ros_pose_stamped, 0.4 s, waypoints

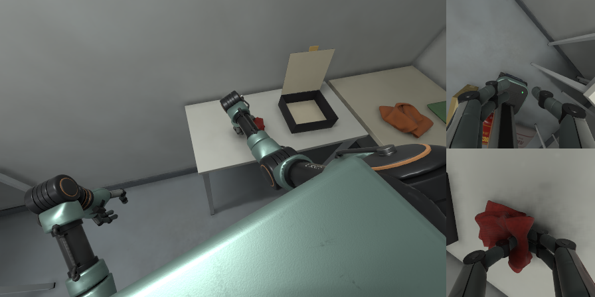R 567 -409 21, 5 -41 -91, -1 91 -41, 9, tips 0 -13 143, 12 14 145, -12 13 145. L 437 192 95, 7 -16 -98, 40 -90 18, 36, tips 0 27 146, 12 -25 147, -12 -26 147. Base. Head -29 57. Camera 114 -33 740, 47 -26 -84, -48 -88 0
right_pose: {position: {x: 0.5674, y: -0.4088, z: 0.0215}, orientation: {x: -0.009, y: 0.977, z: -0.211, w: 0.022}}
right_gripper: {position: 0.0090}
right_thumb: {thumb_x: 0.0000, thumb_y: -0.0126, thumb_z: 0.1426}
right_index: {index_x: 0.0115, index_y: 0.0139, index_z: 0.1449}
right_middle: {middle_x: -0.0115, middle_y: 0.0131, middle_z: 0.1447}
left_pose: {position: {x: 0.4373, y: 0.1923, z: 0.0947}, orientation: {x: 0.974, y: 0.207, z: 0.019, w: 0.087}}
left_gripper: {position: 0.0355}
left_thumb: {thumb_x: 0.0000, thumb_y: 0.0270, thumb_z: 0.1458}
left_index: {index_x: 0.0115, index_y: -0.0255, index_z: 0.1469}
left_middle: {middle_x: -0.0115, middle_y: -0.0259, middle_z: 0.1467}
base: {forward: 0.0000, left: 0.0000, turn_left: 0.000}
head: {pan: -0.499, tilt: 1.001}

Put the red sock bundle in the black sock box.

right_pose: {position: {x: 0.5668, y: -0.4135, z: 0.0276}, orientation: {x: -0.009, y: 0.978, z: -0.209, w: 0.020}}
right_gripper: {position: 0.0000}
right_thumb: {thumb_x: 0.0000, thumb_y: 0.0000, thumb_z: 0.1373}
right_index: {index_x: 0.0115, index_y: 0.0033, index_z: 0.1407}
right_middle: {middle_x: -0.0115, middle_y: 0.0025, middle_z: 0.1408}
left_pose: {position: {x: 0.4376, y: 0.1919, z: 0.0948}, orientation: {x: 0.974, y: 0.207, z: 0.019, w: 0.087}}
left_gripper: {position: 0.0354}
left_index: {index_x: 0.0115, index_y: -0.0256, index_z: 0.1469}
left_middle: {middle_x: -0.0115, middle_y: -0.0256, middle_z: 0.1466}
head: {pan: -0.498, tilt: 1.001}
